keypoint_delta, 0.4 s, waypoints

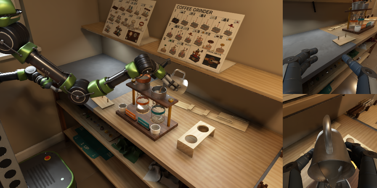R 177 551 1013, 76 64 6, 11 -3 -99, 70, tips 0 -43 145, 12 45 147, -12 43 147. L -501 717 1277, 95 28 16, 11 17 -98, 62, tips 0 40 146, 12 -39 146, -12 -39 146. Base. Camera 1623, 0 52 85, 100 0 0

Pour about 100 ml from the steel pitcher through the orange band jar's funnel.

R495501500509491485505493515t500534491i500471495m500471495 L500500500500501496499499505t500500500i500500500m500500500 B500500500
